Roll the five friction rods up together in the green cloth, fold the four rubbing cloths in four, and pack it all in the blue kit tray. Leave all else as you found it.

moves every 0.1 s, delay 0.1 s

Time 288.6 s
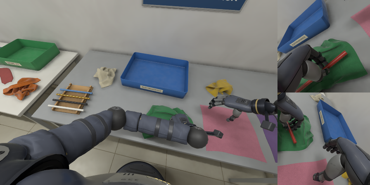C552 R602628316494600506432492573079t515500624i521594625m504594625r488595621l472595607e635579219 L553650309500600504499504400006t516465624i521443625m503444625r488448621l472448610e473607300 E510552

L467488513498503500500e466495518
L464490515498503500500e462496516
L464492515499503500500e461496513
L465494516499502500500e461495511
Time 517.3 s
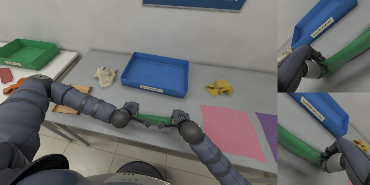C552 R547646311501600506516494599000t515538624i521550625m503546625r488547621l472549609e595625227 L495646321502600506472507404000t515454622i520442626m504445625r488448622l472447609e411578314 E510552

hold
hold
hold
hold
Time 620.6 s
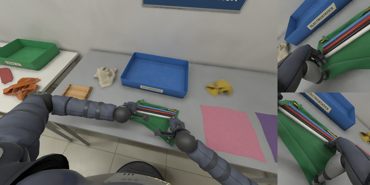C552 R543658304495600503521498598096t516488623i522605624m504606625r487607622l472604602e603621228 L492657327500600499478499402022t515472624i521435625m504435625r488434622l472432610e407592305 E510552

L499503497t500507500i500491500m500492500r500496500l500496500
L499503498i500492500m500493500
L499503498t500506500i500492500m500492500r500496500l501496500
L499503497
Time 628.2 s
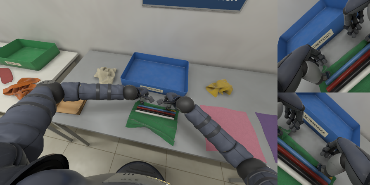C552 R543650341491599505505495600024t515528624i521566625m504568625r488568622l472570609e599617253 L509652350510600499456503410026t515474625i521433625m504433626r487432622l472430609e416585313 E510552

Ri500501500r500499500l500499500
R500501500t501500500m500499500
R499502500t500501500i500499500 L501500500r500501500l500501500
R498503500t500504499i500498500r500498500l500498500 L502501500501500500500t500499500
R498503500t501509498i500496499m500498499r500498500l500497500 L502501500i500501501
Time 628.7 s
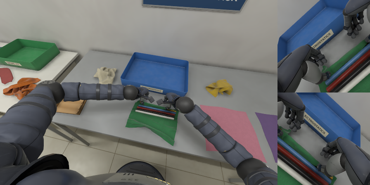C552 R543651341491599505505495600023t515528624i521565625m504567625r488567622l472569609e599618253 L510652351510600500456504410026t515474625i521433625m504433626r487433622l472430609e417586313 E510552

R498503500t500503500i500499500r500498500 L502501500
R498503500t501507498i500496499m500497499r500498500l500498500 L502501500i500501500
R499503500501500499500t500498500i500501500m500500501 L501502499501500499500
R500503500t500505499i500497499m500498500 L501502499
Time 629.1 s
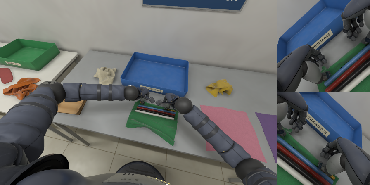C552 R542652341492599506505495600013t516535623i521562624m504564625r488564622l472566610e598618253 L510652350510599501456505410024t515473625i521434626m504433626r487433622l472431609e417586313 E510552

R500503500500500500500t499498501i500501500m500501500 L500502500
R500503500t500506498i500497499m500498499 L500503500
R500503499t499495501i500503501m500501500 L500504500
R500503499t500501500i500501500m500499500 L500503500
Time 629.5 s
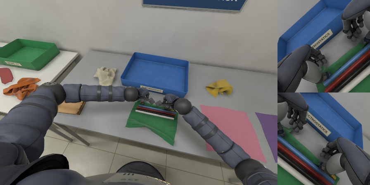C552 R542654341492599506505495600011t515536622i521562624m504564625r488564622l472566610e598619253 L510654350510599501456505410024t515473625i521434625m504433626r487433622l472431609e417587313 E510552

R500503499t500499500 L500503499
R500503499t500498500i500501500m500500501r500501500l500501500 L500503499
R499503499t500493501i500503501m500502500r500503500l500503500 L500503500t500501500i500499500m500499500r500499500l500499500
R499503498m500502500r500502500l500502500 L500503500m499500500r500500499l501500500
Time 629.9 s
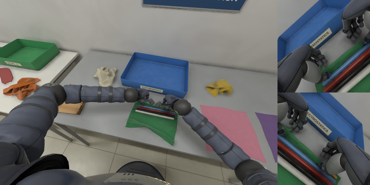C552 R542655341492599506505495600017t515532623i521564625m504564625r488565622l472567610e598619252 L510655350511599501456505410025t515473625i521433625m504433626r487433622l472431609e417588312 E510552

R499503498t500493501i500504501m500504500r500503500l500503500 L500503499t500502500i500498500m500499500r500499500l500499500
R499503497t500495501i500501500m500502500r500501500l500501500 L500503498t500501500i500499500
R499503497t500492501i500503500m500503500r500503500l500503500 L500503498t500501500i500499500m500498500r500498500l500498500
R499503497 L500502499
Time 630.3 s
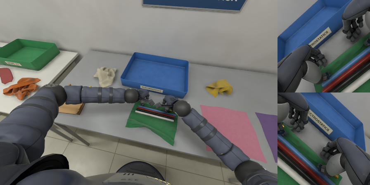C552 R542656340492599506505495600026t515526624i521567625m504568625r488568622l472570610e597619251 L510656350510599501456505410028t515474625i521432625m504432626r487431622l472429609e417589312 E510552

Rt500494500r500502500 L500501500
Rt500498500
R500500500t500502500
Rt500503500
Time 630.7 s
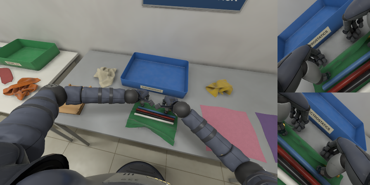C552 R542657339492599506505495600032t515522624i521569625m504569625r488570622l472571610e597619251 L510657350510599501456505410028t515475625i521432625m504431626r487431621l473428609e417589312 E510552

hold
hold
hold
Rt500503500i500499500r500498500l501498500 L500500499t500496499i500502499m500502499r500507500l500507500
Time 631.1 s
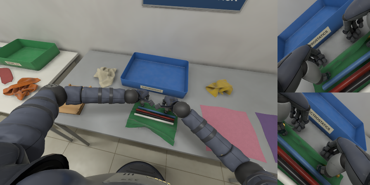C552 R542657339492599506505495600030t515524624i521569625m504569625r488570622l472571610e597619251 L510657350510599501456505410028t515475625i521432625m504431626r487431621l473428609e418589312 E510552

Rt501511498i500495499m500498500r500495500l501496500 Lt501488498i500506499m500504499
R500500500t500503500i500498500 L500501499t502480494i500510497m500506498
Rt500507498i500496499m500498499r500495500l500495500 Lt503475491i500513497m500507498
Rt499499501i500499500m500497500 Lt502480492i499511497m500506498r500502500l500502500
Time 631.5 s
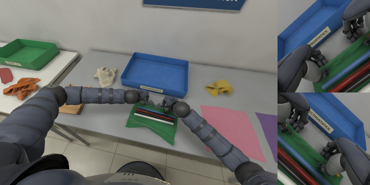C552 R542657339492599506505495600021t515530624i521566625m504567625r488564622l473567610e597620251 L511657350511599501456506410008t517460621i521437624m504437624r487437621l473435609e418589312 E510552

R500501500t500501501i500497501m500496501r500496500l500495500 L500501499500501501500t501487495i499510497
Rt500501501i500498501r500497500 L499504499t499495499i500507498m500503500r500503500l500503500
Rt500504500i500496500m500495500r500495500l500495500 Lt499501501i500505499m500502500r500503500l500503500
Rt500499500i500494500m500494500 Lt498506503i500502500m500500501
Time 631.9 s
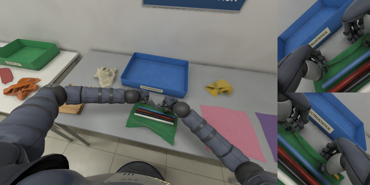C552 R542657339492599506505494600015t515532624i521562626m504562626r488560622l473561610e597620251 L511656350510599501455506411000t518454619i521440624m504439624r487440621l473438609e418589312 E510552

R500501500t500499500i500494500m500494500r500495500l500494500 L499505499t498507503i500501500r500502500l500502500
Ri500494500m500495500r500495500l500494500 L499506499
Ri500492500m500494500r500495500l500494500
Ri500491499m500494500r500495500l500494499 Lm500501500
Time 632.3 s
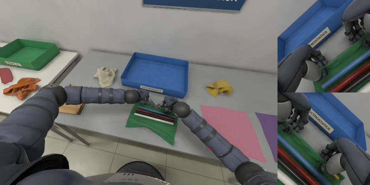C552 R542657339492599506505494600012t516530625i521558627m504555626r488553622l472554610e597620251 L511656349510599501455506411008t516462623i521439624m504438624r487442622l472440609e418589312 E510552

Ri500489498m500494500r500494500l500495499 Lt500498500
Ri500494498m500494499 Lt500496499i500503500
Rt500512497i499489496m500497498 Lt500494499i500504500m500501500r500501500
Rt501524493i498485494m500496497 Lt500493498i500505499m500502500l500501500
